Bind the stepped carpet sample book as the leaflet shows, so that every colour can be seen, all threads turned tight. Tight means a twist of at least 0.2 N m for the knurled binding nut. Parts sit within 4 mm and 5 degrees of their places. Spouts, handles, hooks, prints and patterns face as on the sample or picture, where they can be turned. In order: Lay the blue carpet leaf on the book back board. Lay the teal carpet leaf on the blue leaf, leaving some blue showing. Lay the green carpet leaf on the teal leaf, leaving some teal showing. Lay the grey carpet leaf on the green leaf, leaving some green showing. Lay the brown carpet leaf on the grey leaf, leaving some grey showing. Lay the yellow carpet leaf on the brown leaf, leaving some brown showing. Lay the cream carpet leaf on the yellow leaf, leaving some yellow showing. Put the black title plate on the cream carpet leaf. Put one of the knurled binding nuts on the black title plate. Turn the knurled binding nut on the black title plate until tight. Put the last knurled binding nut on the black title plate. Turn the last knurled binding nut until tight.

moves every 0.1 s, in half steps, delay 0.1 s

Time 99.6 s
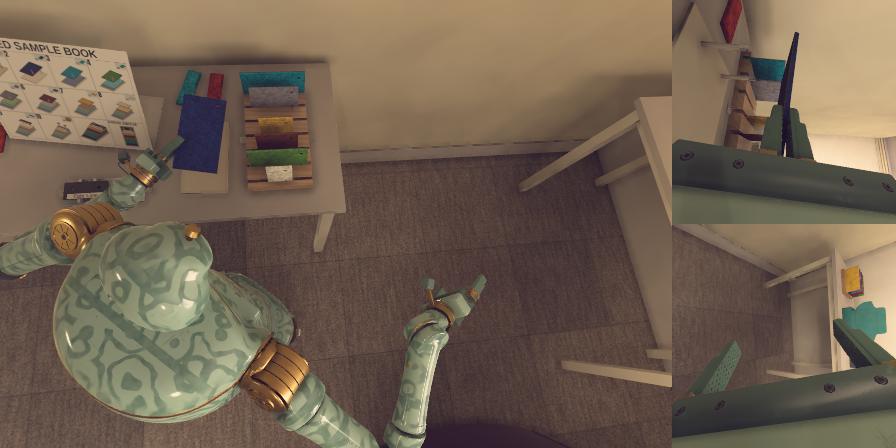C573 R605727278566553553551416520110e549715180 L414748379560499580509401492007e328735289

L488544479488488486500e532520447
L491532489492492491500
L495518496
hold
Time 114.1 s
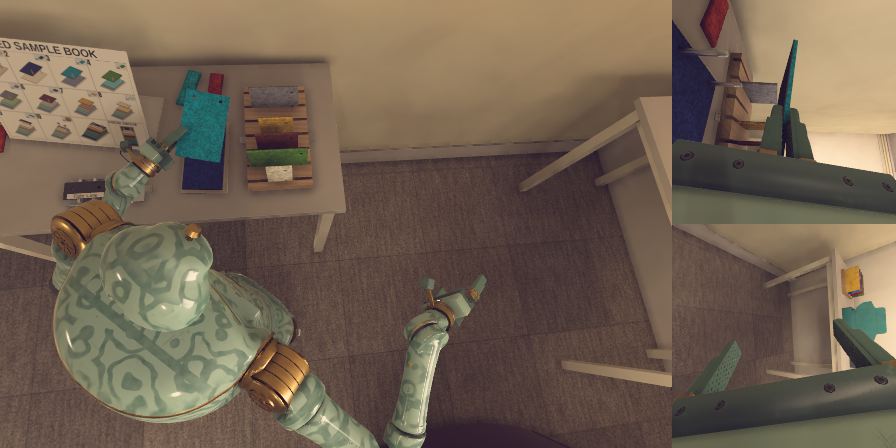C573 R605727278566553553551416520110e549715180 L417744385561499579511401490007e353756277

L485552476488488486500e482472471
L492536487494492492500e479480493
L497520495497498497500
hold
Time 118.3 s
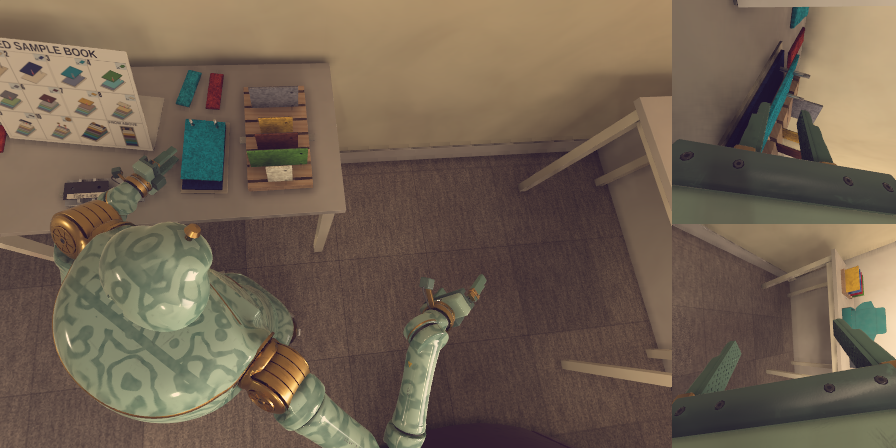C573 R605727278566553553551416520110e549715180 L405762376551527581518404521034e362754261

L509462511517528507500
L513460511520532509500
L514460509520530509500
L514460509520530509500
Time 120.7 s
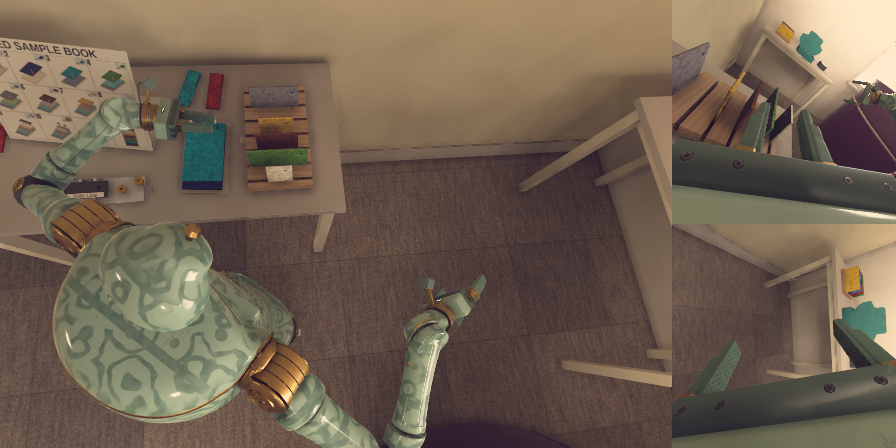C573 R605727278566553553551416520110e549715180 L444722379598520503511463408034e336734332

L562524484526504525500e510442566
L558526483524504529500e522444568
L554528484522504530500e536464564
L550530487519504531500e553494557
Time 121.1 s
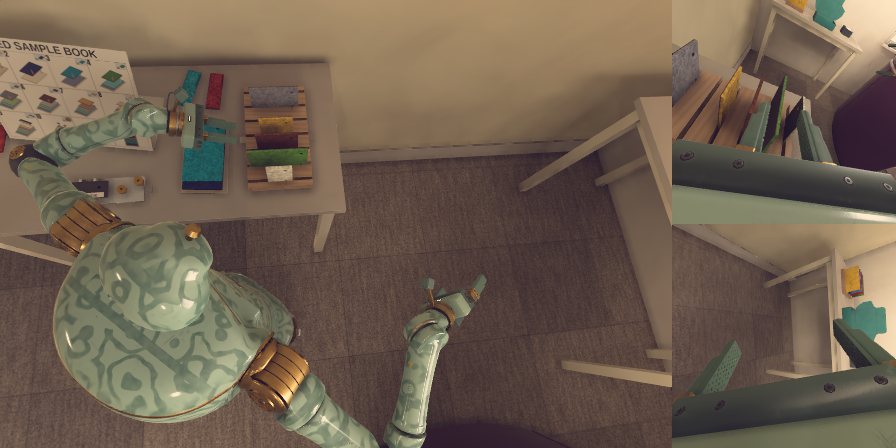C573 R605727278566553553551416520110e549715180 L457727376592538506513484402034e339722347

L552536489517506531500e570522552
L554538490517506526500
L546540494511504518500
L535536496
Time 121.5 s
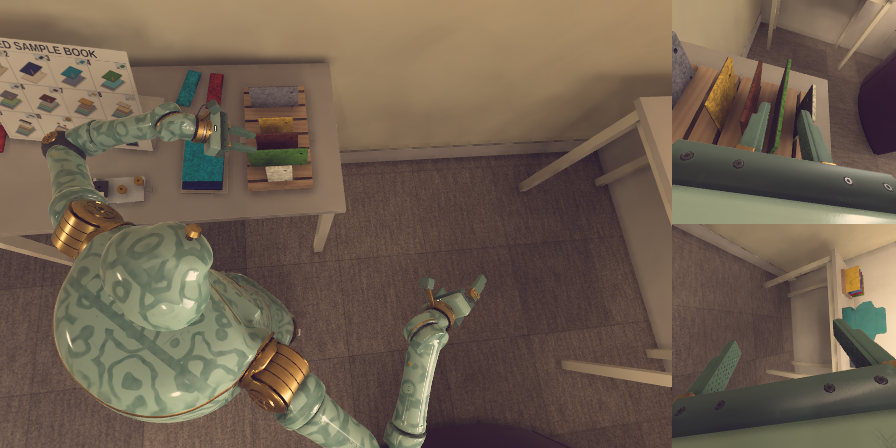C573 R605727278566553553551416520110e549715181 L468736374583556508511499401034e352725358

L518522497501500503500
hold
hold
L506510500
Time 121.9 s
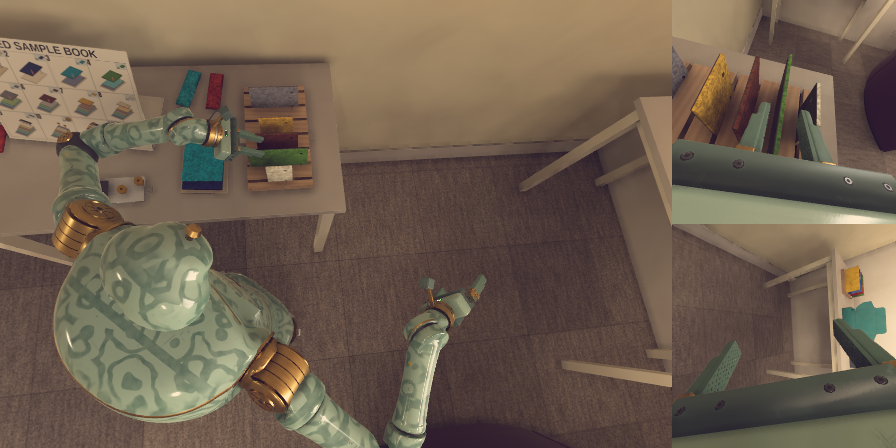C573 R605727278566553553551416520110e549715180 L472740374581557509511500401034e358728360

L516522503
L522528503
L524528504
L522528503
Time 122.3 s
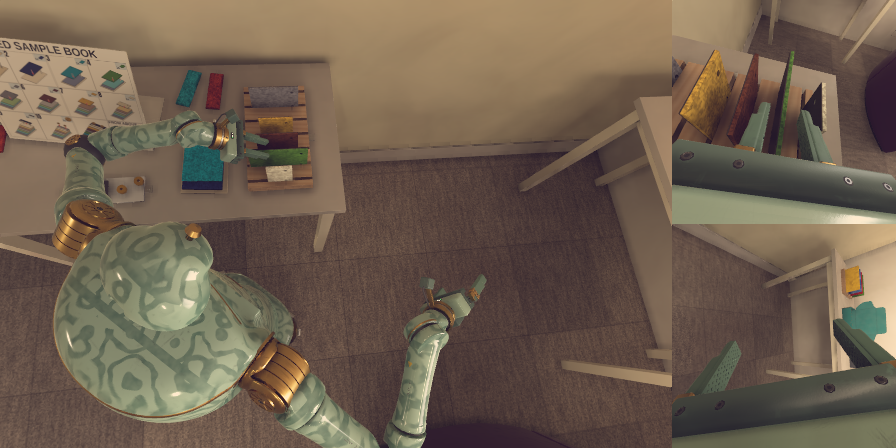C573 R605727278566553553551416520110e549715180 L475745374581557509510500401034e361731359

L518524502
L510514501
hold
hold
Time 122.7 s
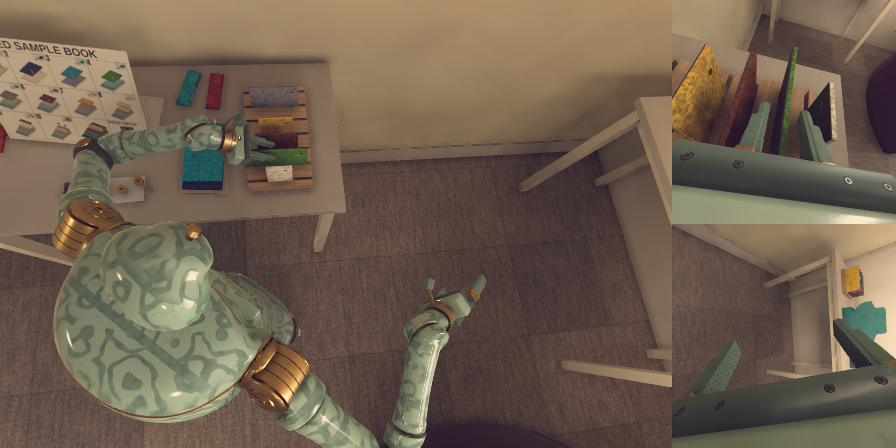C573 R605727278566553553551416520110e549715180 L479749375581557509510500401034e365735359

hold
L498498499500500500466
hold
hold
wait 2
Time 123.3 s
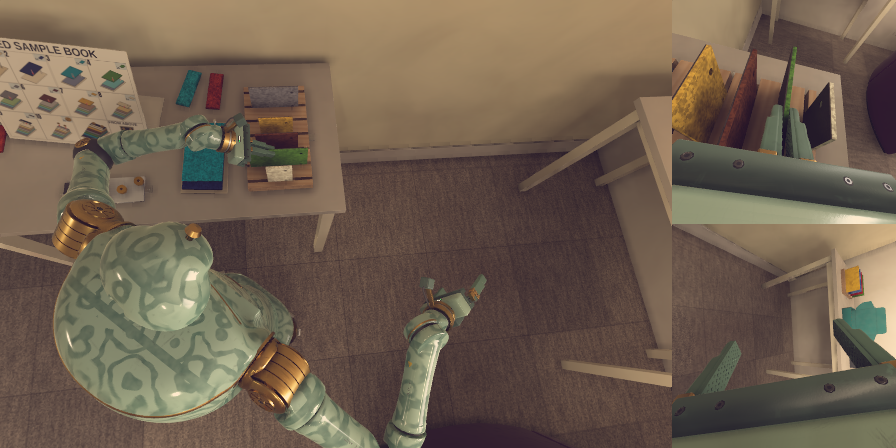C573 R605727278566553553551416520110e549715180 L478749375581557509510500401007e365735359

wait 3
L496490499
L486470498
L473450498497496497500
L463436497492492491500
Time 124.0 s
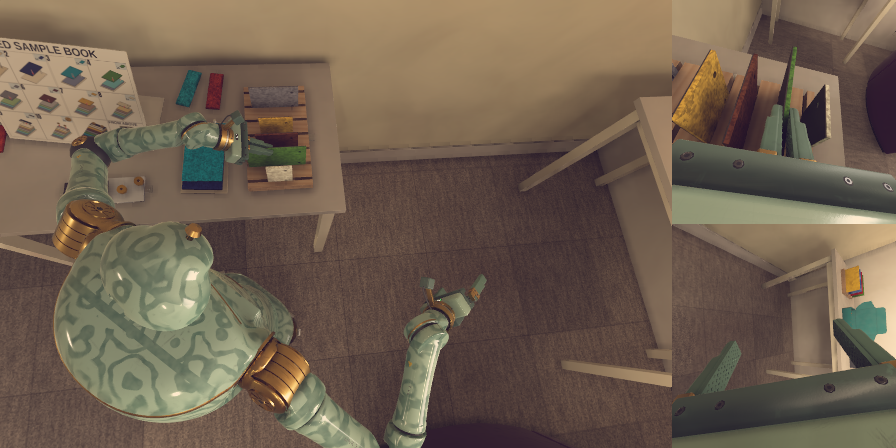C573 R605727278566553553551416520110e549715180 L477745375581557509511500401007e364733359

L456436499488488486500
L455446502483484480500
L456460505480480477500
L455468509480478477500
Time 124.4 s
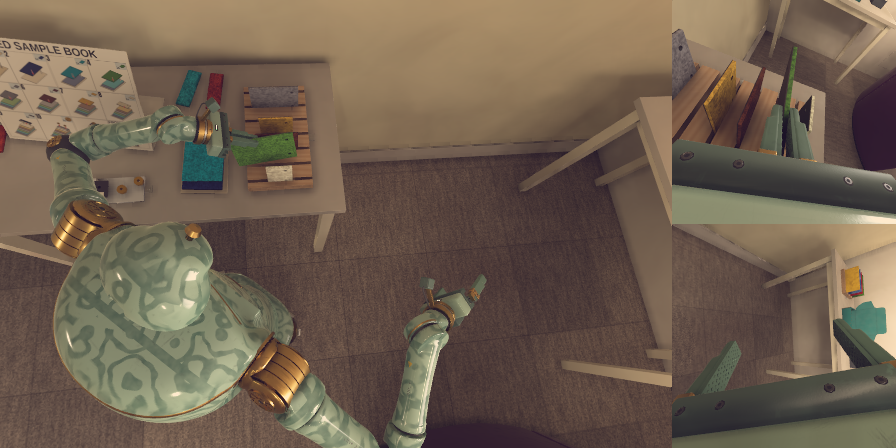C573 R605727278566553554551416520110e549715180 L467732375587548512521488403007e353728357

L457474509482480477500
L459480510482480477500
L461486511480480477500
L460490512480480477500
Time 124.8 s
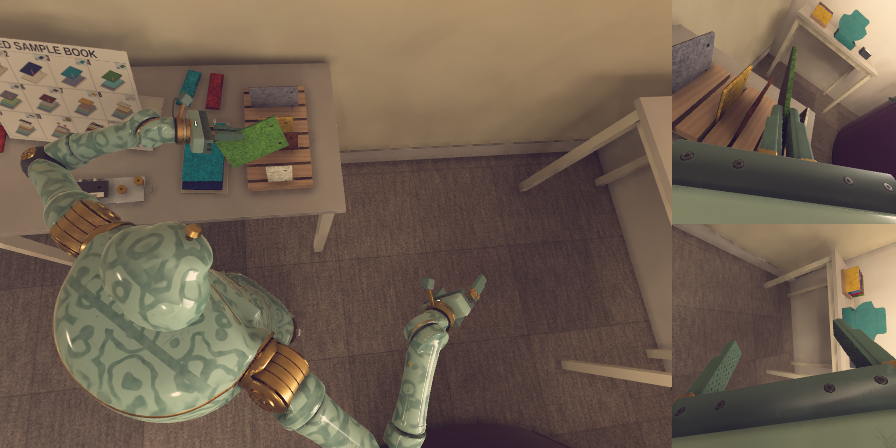C573 R605727278566553554551416520110e549715180 L458727377591535520532469410007e342726348

L458492512482478477500
L458496512482478477500e483540434
L460500512480480477500
L462504513480480477500
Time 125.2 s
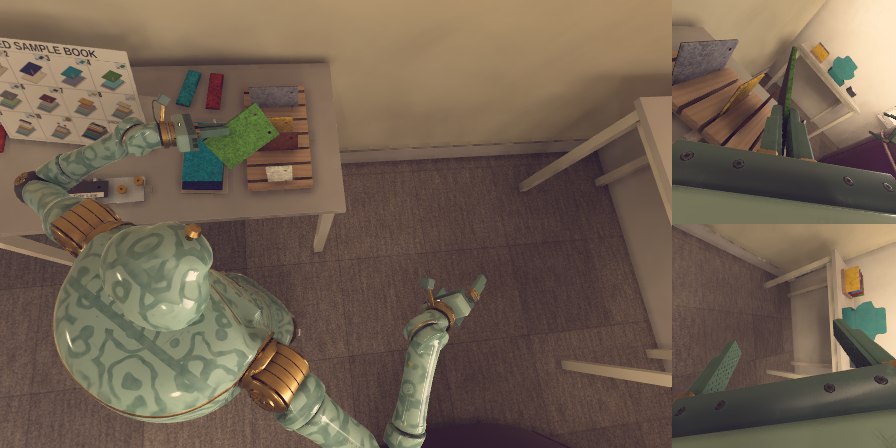C573 R605727278566553554551416520110e549715180 L450726379592524529538453420007e336733334

L462508513482478477500
L461510511482478477500
L461512511480480477500
L463514511480480477500
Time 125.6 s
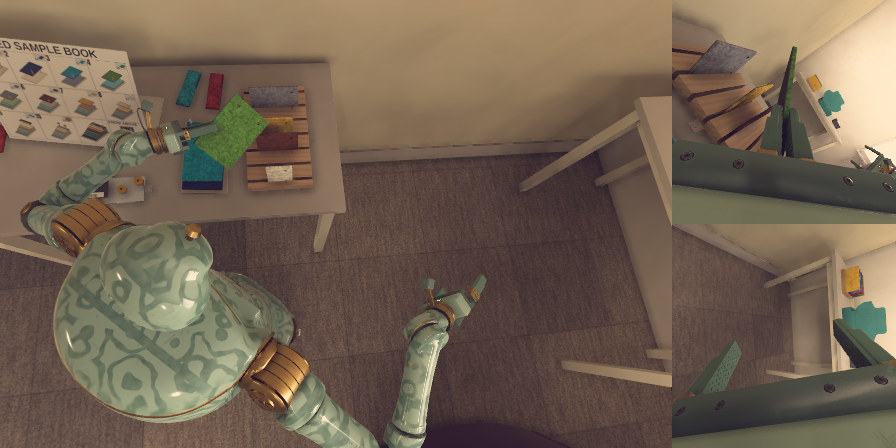C573 R605727278566553553551416520110e549715180 L441728382590512542539434436007e337743319

L463516509480480479500
L464520507481480479500
L464522507482480477500
L464524507480480477500
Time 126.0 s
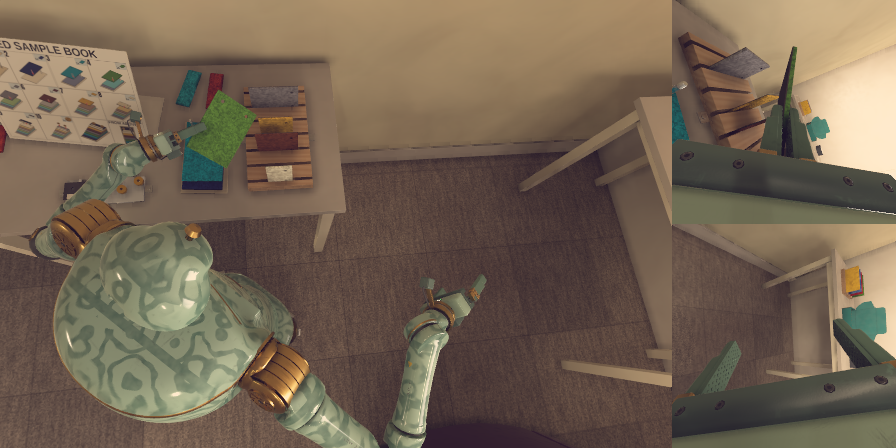C573 R605727278566553553551416520110e549715180 L433732384584505554536419453007e340750304

L465526505480480477500e526518437
L465528504482478477500e528516438
L466530502480478477500
L468532502480480477500
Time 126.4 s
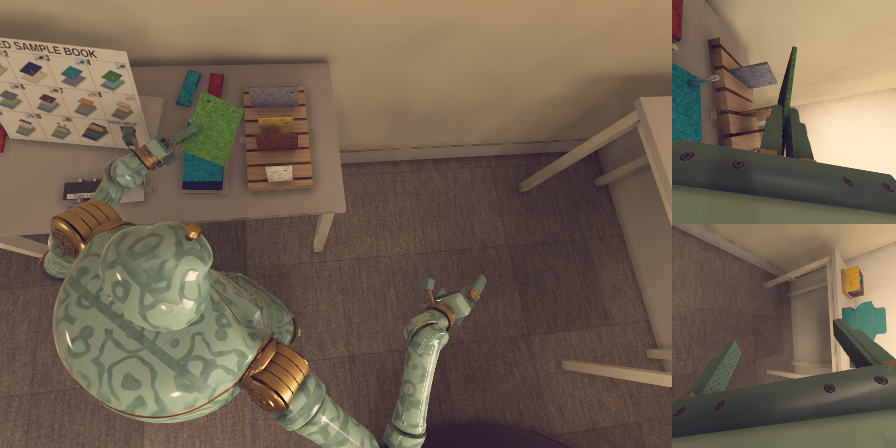C573 R605727278566553553551416520110e549715180 L425738385574500567526408471007e346754290

L468534500482480477500
L467538498482480477500
L468540496480480477500
L470544495480480479500
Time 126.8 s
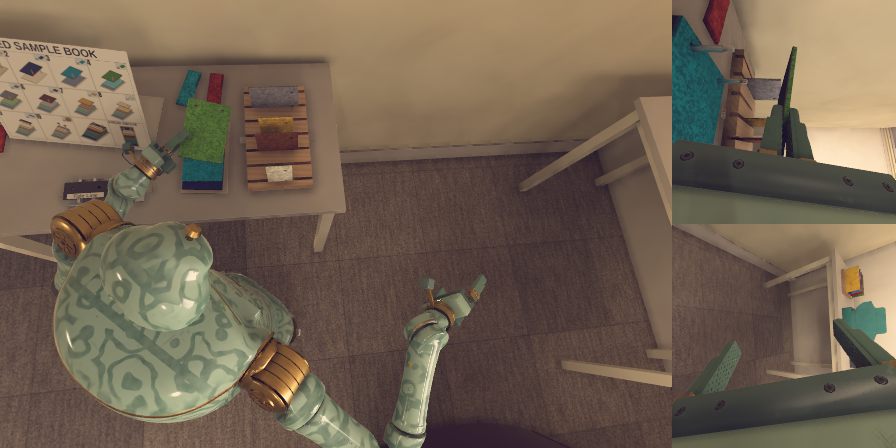C573 R605727278566553553551416520110e549715180 L418746385563498577513402487007e354757278

L475544494483482482500
L481540494488488486500
L489530496492492491500e488488490
L494516498e485492500
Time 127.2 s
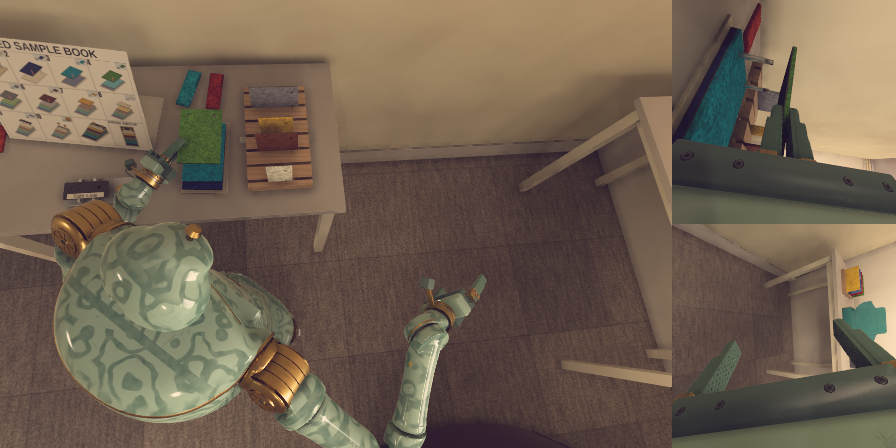C573 R605727278566553553551416520110e549715180 L413755383554500584501400500007e360757269

L498506499e491496503
Le495498503
Le499500502
Le500500500
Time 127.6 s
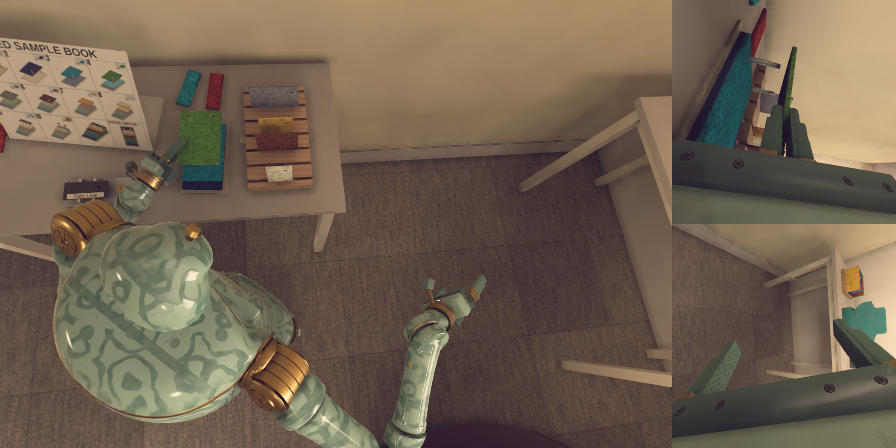C573 R605727278566553553551416520110e549715180 L413756383553501585501400501007e358755269

Le500500500
L500498500501500498500e500500500
hold
hold
hold
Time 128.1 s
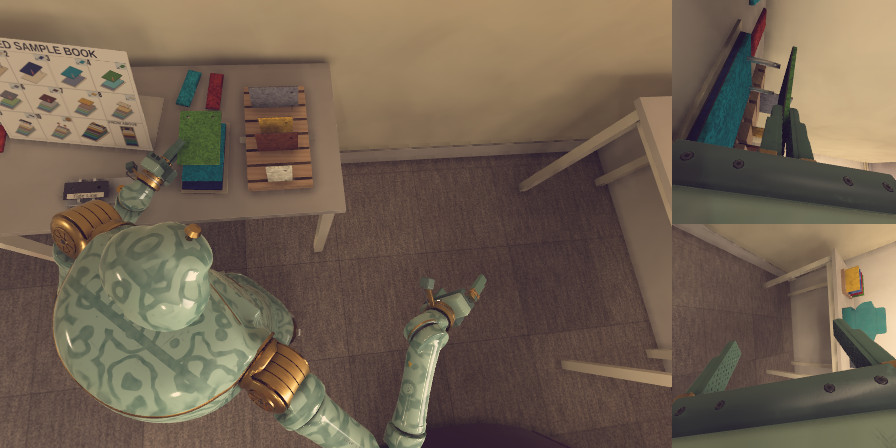C573 R605727278566553553551416520110e549715180 L413756383553500585500400500007e358756269

L502504501502502501500e497500503
L501510503503502503500e496500505
L499510502e504502501
L498510499e512504495
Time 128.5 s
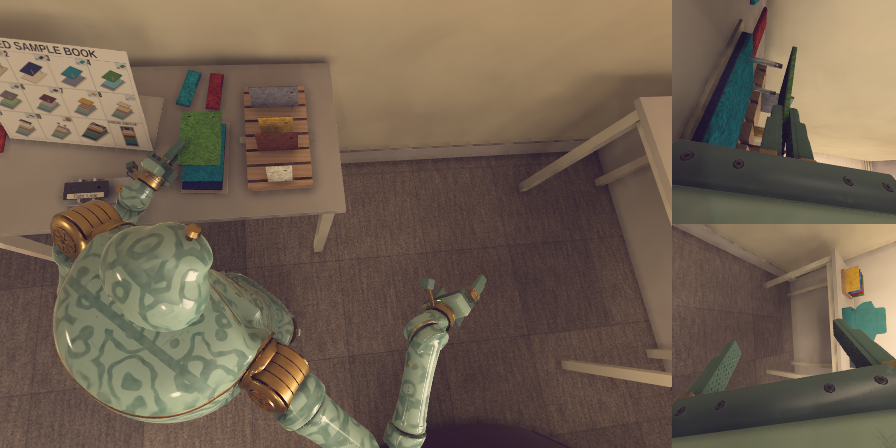C573 R605727278566553553551416520110e549715180 L413757383554500584501400499007e358756269

L500512500
L500512500
L500512500495500503500e490498505
L500508500492500506500e471490512
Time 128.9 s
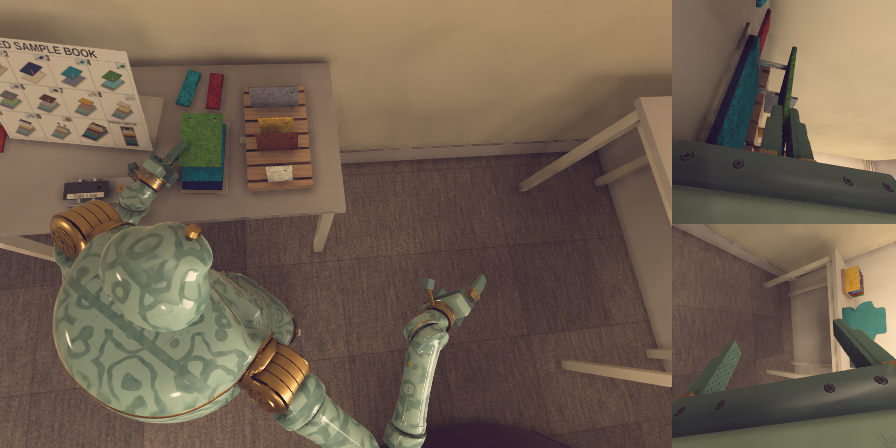C573 R605727278566553553551416520110e549715180 L413760383554500584502400499007e361757268

L502504501491500508500e499500502
L503504499489500507500
L503508499489500507500
L500508500491500508500
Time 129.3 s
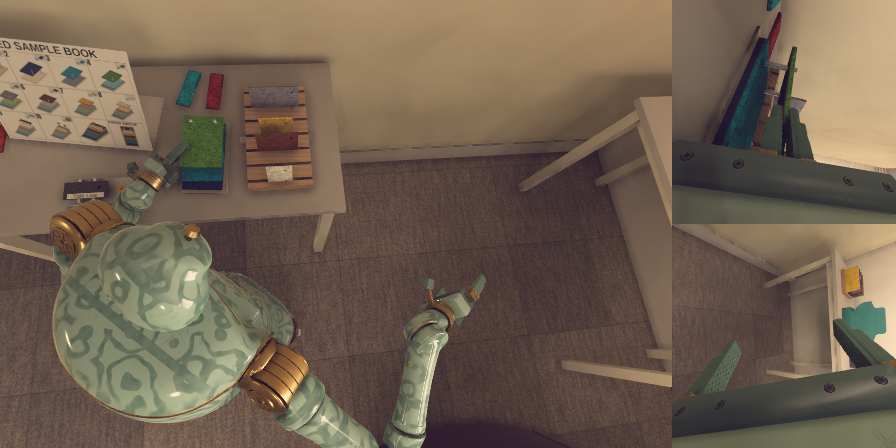C573 R605727278566553553551416520110e549715180 L413762383553509584507400506007e361757268

L499506502494500504500
hold
hold
L500498500500500500527
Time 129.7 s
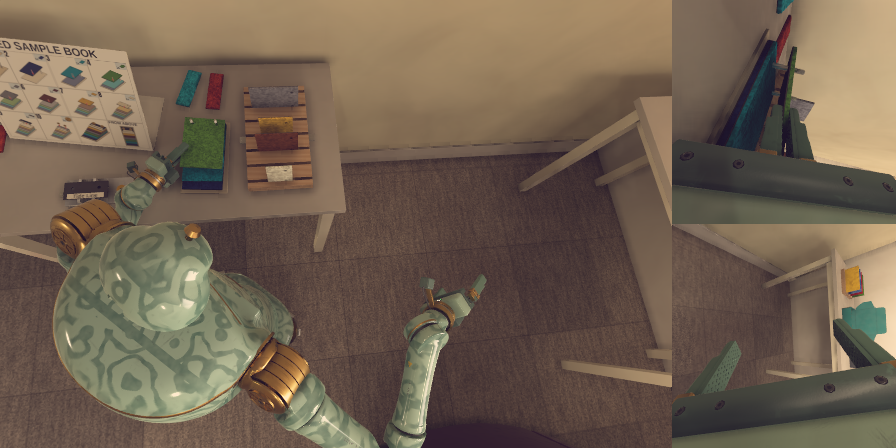C573 R605727278566553553551416520110e549715180 L413763384553515584511401511007e366759268

hold
hold
hold
L499500497
L492504491495500503500
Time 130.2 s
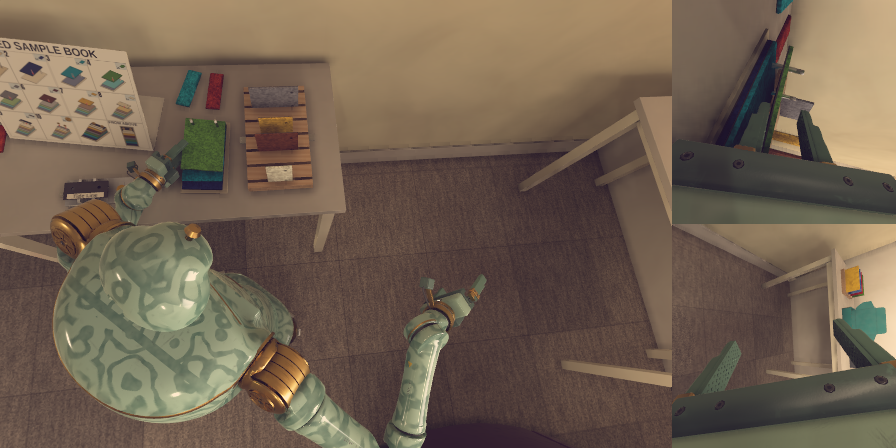C573 R605727278566553553551416520110e549715180 L413763384553515584511401511034e366759268

L486506485492500506500
L474504475
L467496466
L467480464
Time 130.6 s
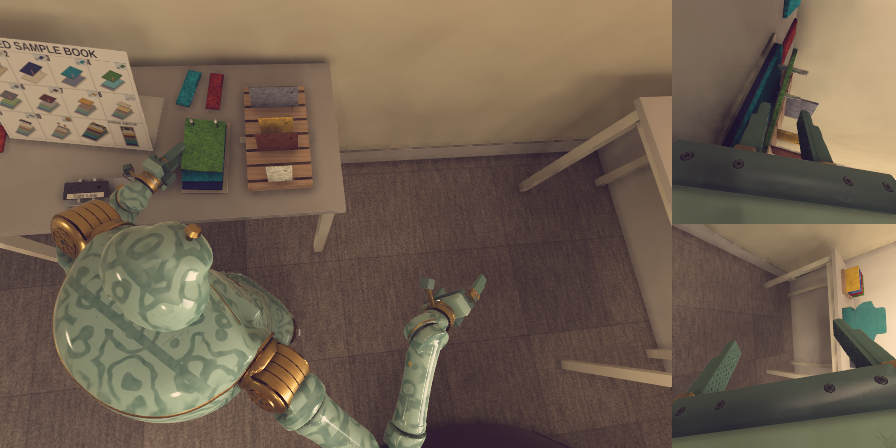C573 R605727278566553553551416520110e549715180 L410764380552519583513402514034e364756264

L473464472502502501500
L490456497508510509500
L505454523516520516500
L514458536519524519500
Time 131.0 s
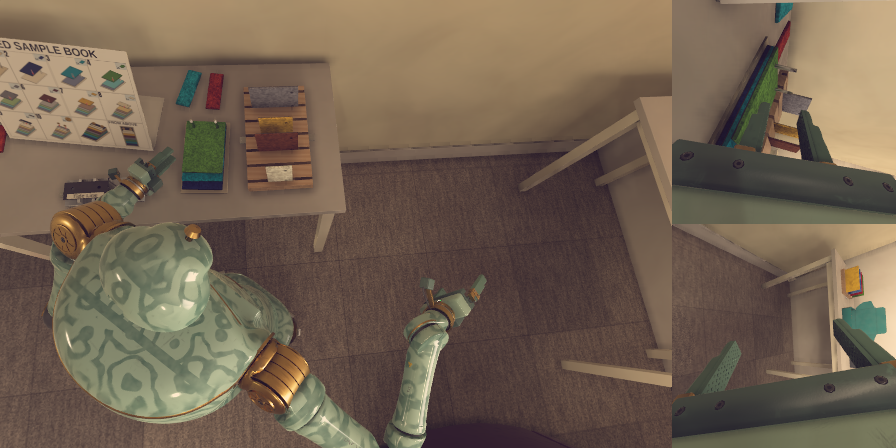C573 R605727277566553554551416520110e549715180 L405759375553519582514402513034e356750261

L517462539521524519500
L522466536521524519500
L524468537520524521500
L526470538520524521500e453482588
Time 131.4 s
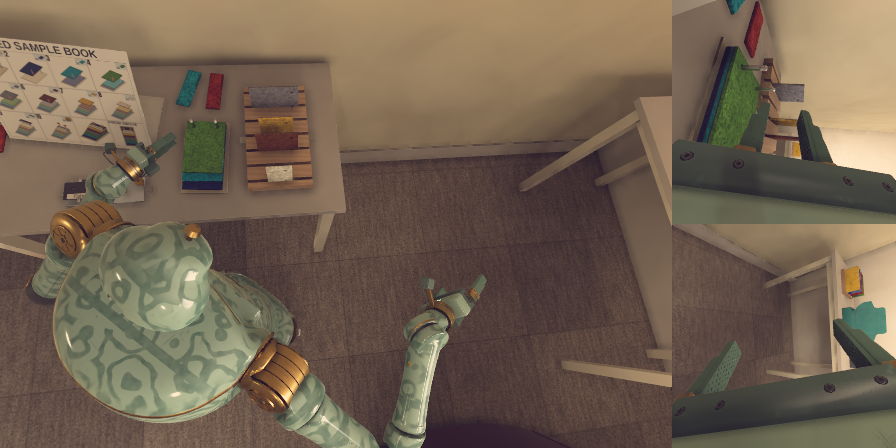C573 R605727278566553553551416520110e549715180 L409749383566516573531405493034e343749277

L528472536521524519500e457476587
L529474534521524519500
L531474535521522519500
L533476534521522519500
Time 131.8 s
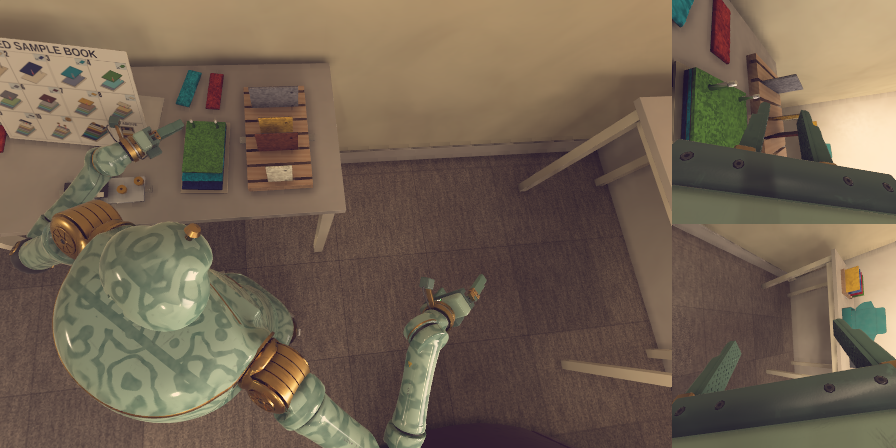C573 R605727278566553553551416520110e549715180 L415743392576517562542414472034e334744297

L533478534520524521500
L534478532520524521500
L536478532521524519500
L538482531521524519500
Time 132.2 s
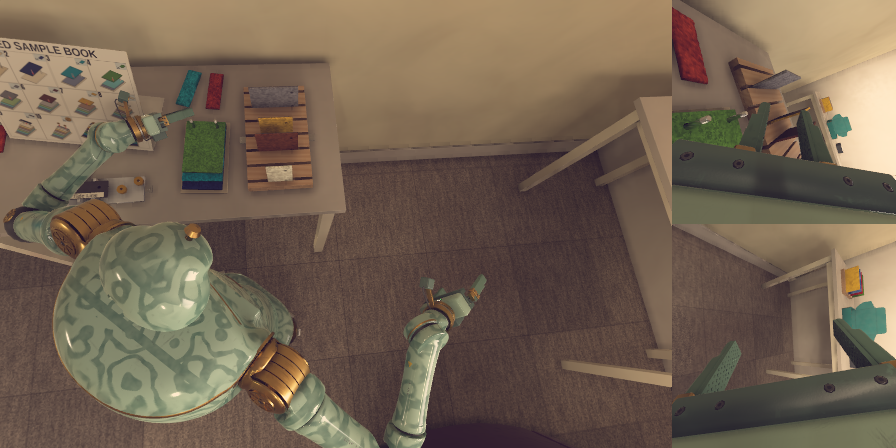C573 R605727278566553553551416520110e549715180 L422739399584520551547427451034e332738315

L540484532521524519500
L541486530520524521500
L543486530520524521500
L545488529519524519500
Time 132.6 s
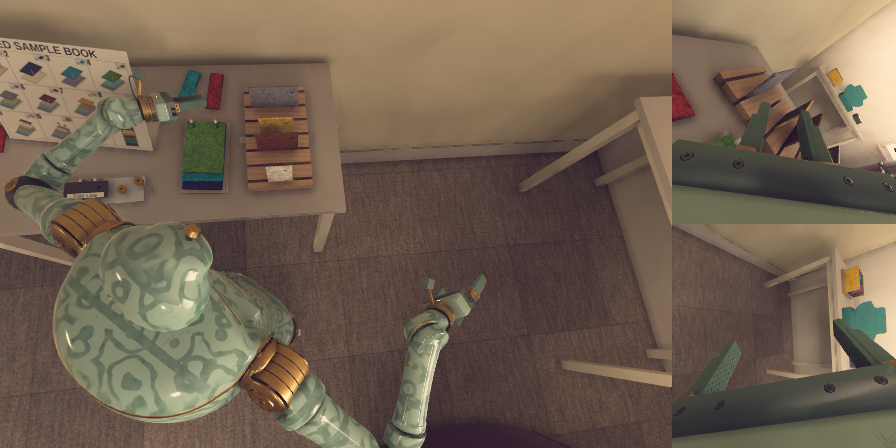C573 R605727278566553553551416520110e549715180 L431735406589526538546444432034e334731333

L545490529519524519500
L545492529521524519500
L548496528521524519500
L550500527520524521500
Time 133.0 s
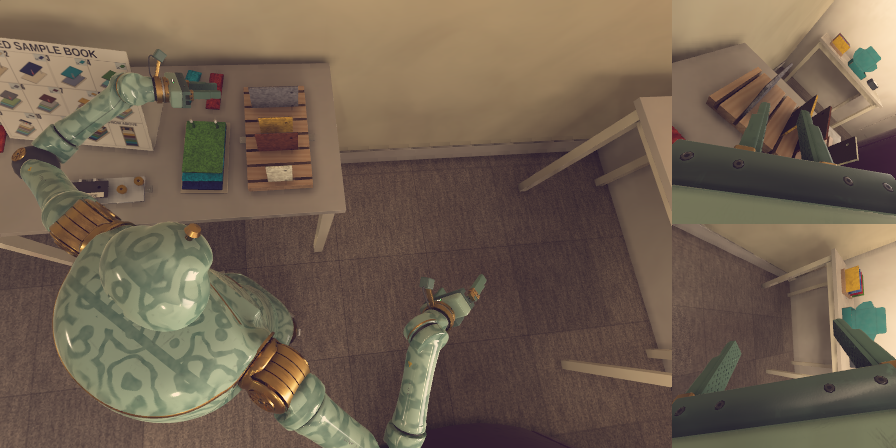C573 R605727278566553553551416520110e549715180 L441733413590535526539462416034e340723348

L552502527520524521500
L555504526521524519500
L557506525521524519500
L557512525521522519500
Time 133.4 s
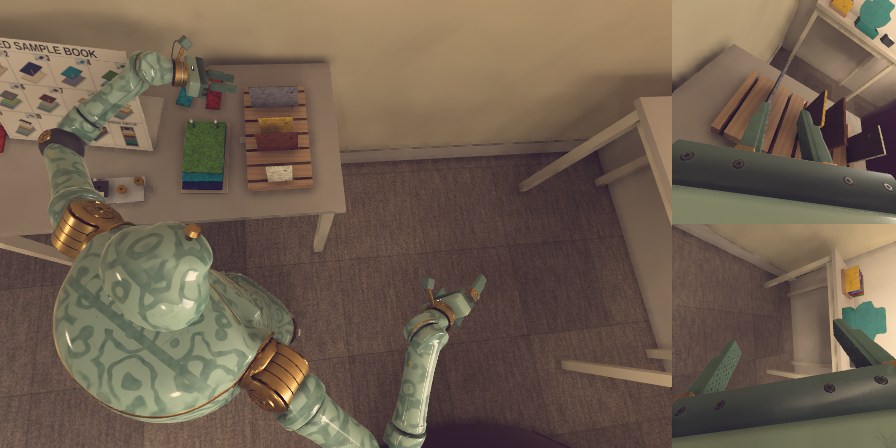C573 R605727278566553553551416520110e549715180 L452734420588545516527481406034e354723360

L557516525521522519500
L551520518516518516500
L538520512512510510500
L519512506506504506500
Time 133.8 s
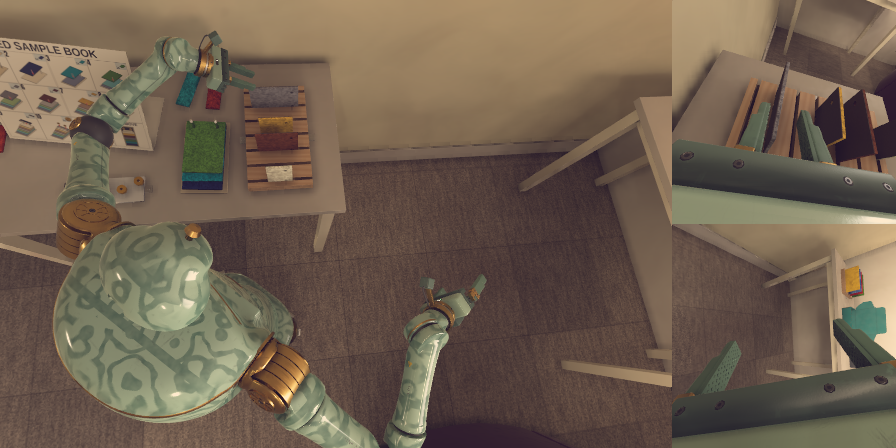C573 R605727278566553553551416520110e549715180 L464738425583556509512497401034e370721368

L506502502
L500500500500500500500
hold
hold
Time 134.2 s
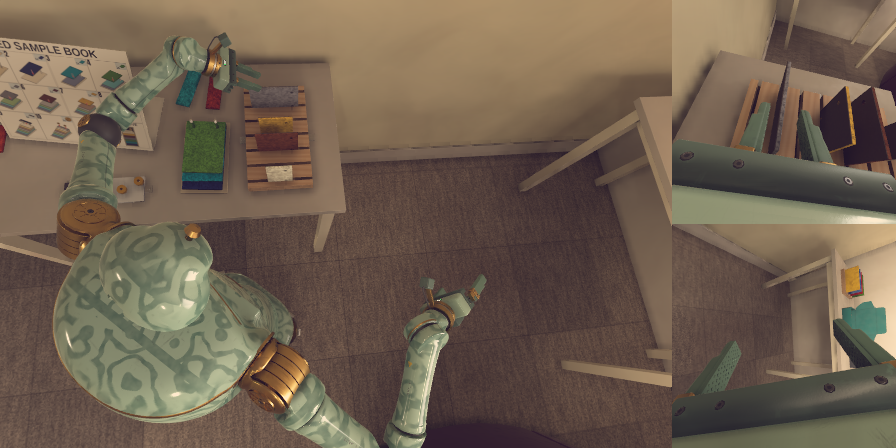C573 R605727278566553553551416520110e549715180 L466739426581558509510500401034e373721369

L506510500
L515524500
L521532500
L523532501
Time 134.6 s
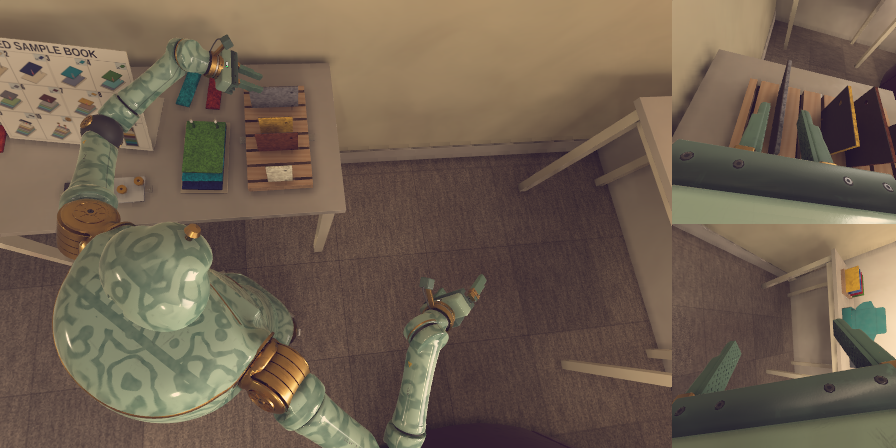C573 R605727278566553553551416520110e549715180 L468742426581557508510500401034e375722369

L521530500
L516524501
L508514501
hold
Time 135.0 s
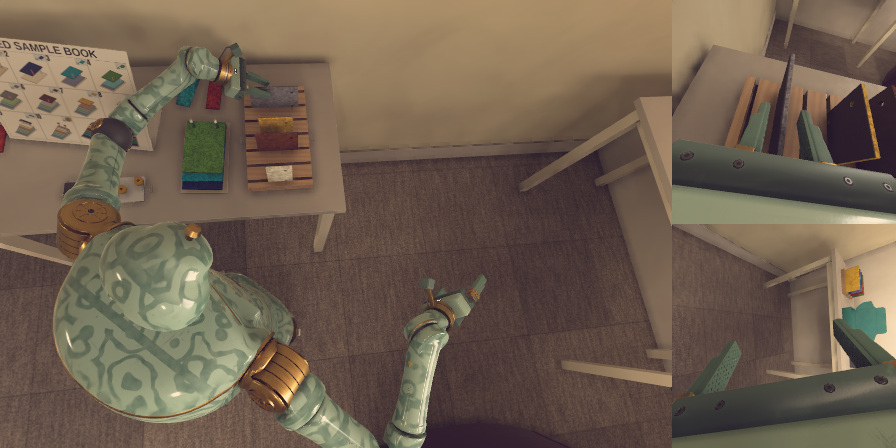C573 R605727278566553553551416520110e549715180 L473749426581557508510500401034e379725369

hold
hold
L500498500500500500466
hold
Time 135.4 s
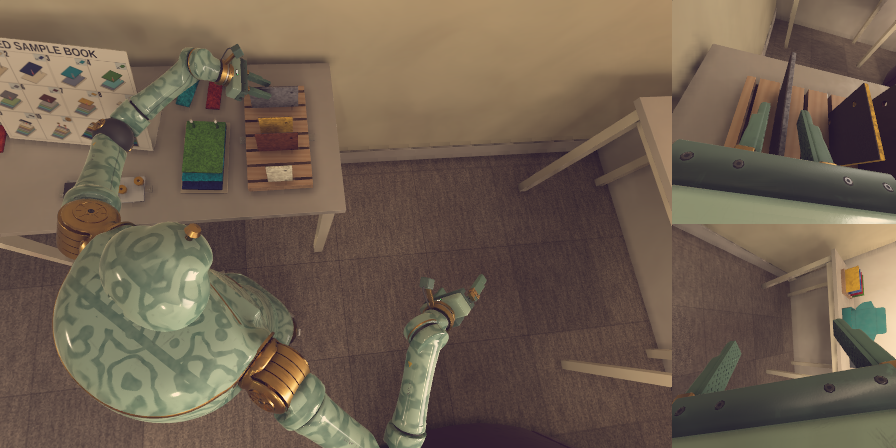C573 R605727278566553553551416520110e549715180 L473749426581558509510500401034e379726369

hold
hold
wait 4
L494488498
L486470498
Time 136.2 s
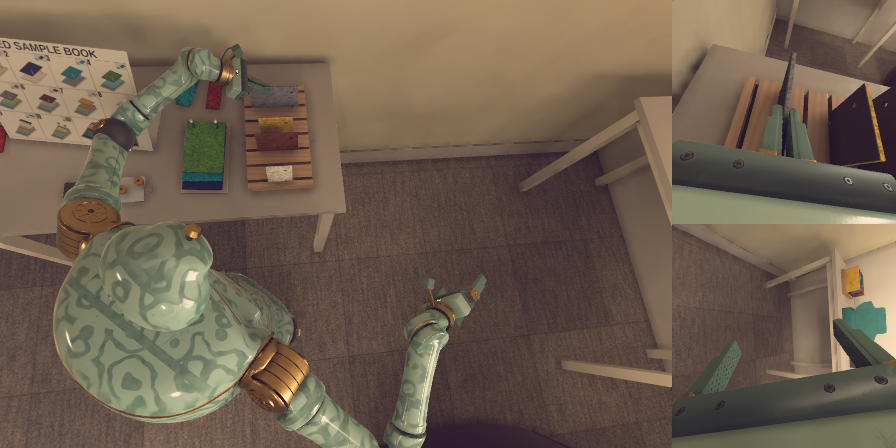C573 R605727278566553553551416520110e549715180 L473749426581558509510500401007e379725369

L475452494497496495500
L463442486492492491500
L457444478486488485500
L457456476481482479500e445512476
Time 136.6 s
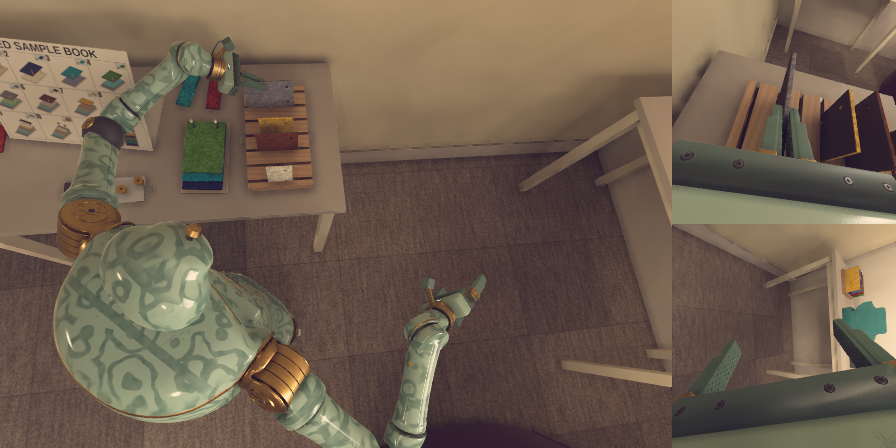C573 R605727278566553553551416520110e549715180 L468740425583555510514498401007e373723368

L459468476480480477500
L462474475480480477500
L462478475480480477500
L462482473480480477500
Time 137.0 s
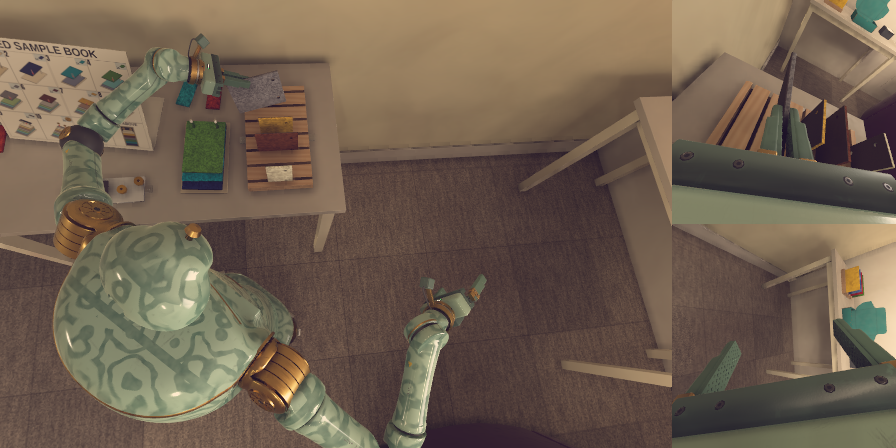C573 R605727278566553554551416520110e549715180 L459733420589543516526481405007e360726362

L462484473482482477500
L464488476482482477500
L464490476480480479500
L464494476480480479500
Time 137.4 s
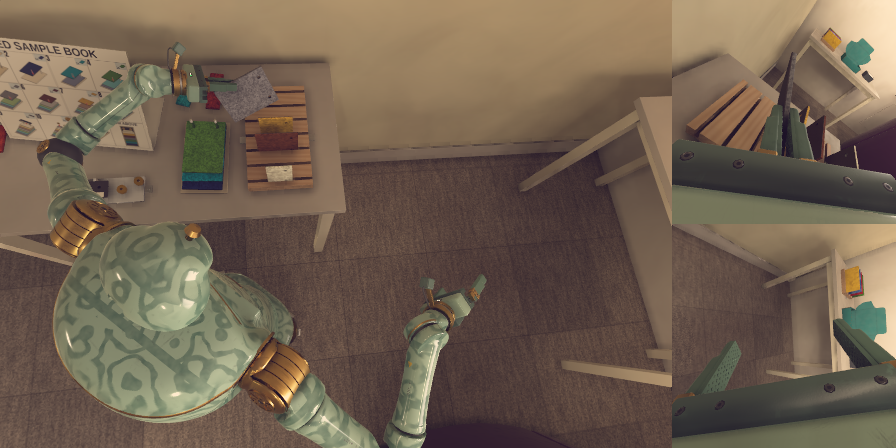C573 R605727278566553554551416520110e549715180 L451729414592530524535463414007e348727353

L466496474480480477500
L466500476480480477500
L466502476482480477500
L466504474482480477500
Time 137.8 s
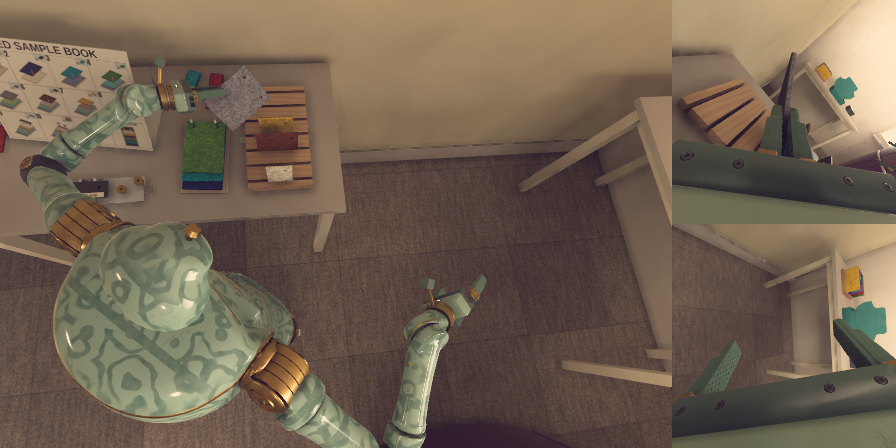C573 R605727278566553554551416520110e549715180 L444728409592519535539444427007e340730342

L466506476480480477500
L466508476480480477500
L467512477480480477500
L468514475480480477500
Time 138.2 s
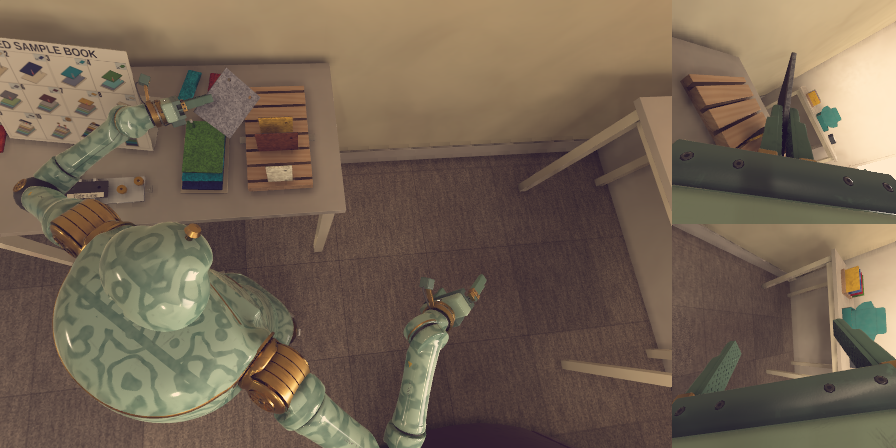C573 R605727278566553553551416520110e549715180 L436730403588509547538428442007e335736329

L467516477482480477500
L467518477482480477500
L467522477480480477500
L467526477480480477500
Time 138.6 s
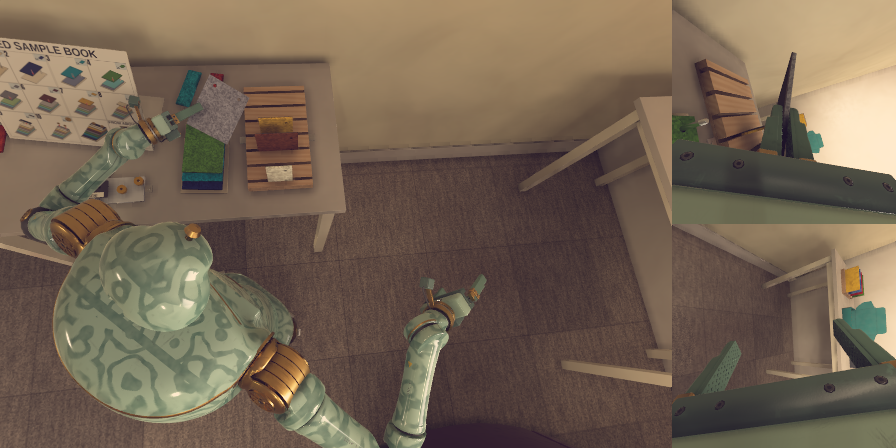C573 R605727278566553553551416520110e549715180 L429733398581502559532415459007e338746312

L469528478480480477500
L471530478482480477500
L471534478481480479500
L469538478480480477500
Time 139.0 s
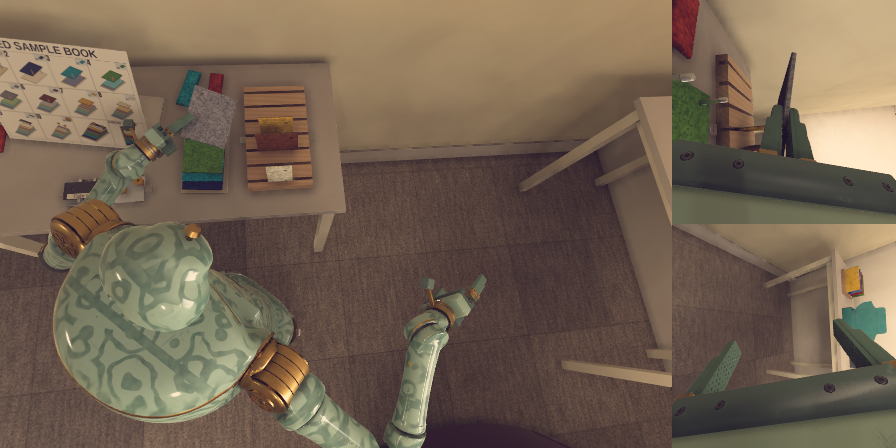C573 R605727278566553553551416520110e549715180 L422739393571499571521405477007e346755294

L471542478480480477500
L473548479482480477500
L476548482483484482500
L483544488488488486500
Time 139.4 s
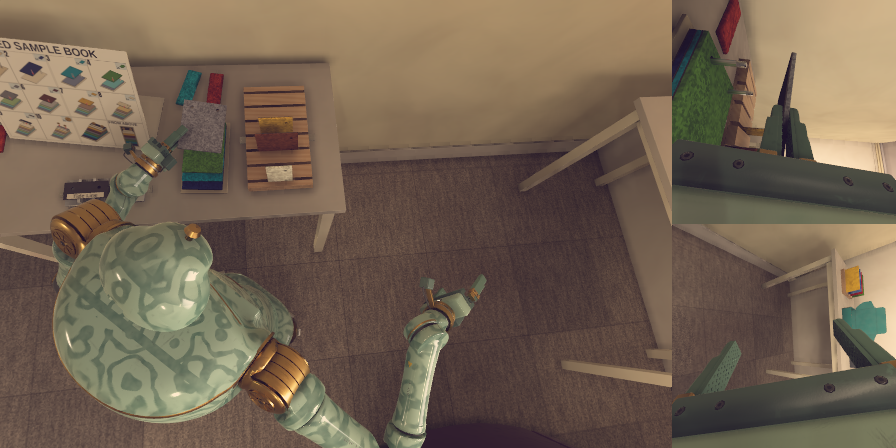C573 R605727278566553553551416520110e549715180 L416749388559499581507400493007e355757278

L490532493492492491500e489490488
L495518496e484490499
L498508499e491494503
Le495498503
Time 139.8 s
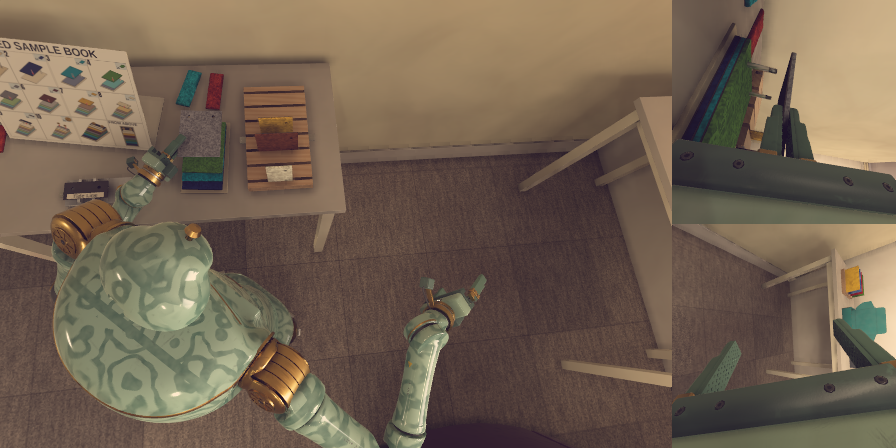C573 R605727278566553553551416520110e549715180 L413756386553500585500400500007e355756273

hold
hold
hold
L500504500
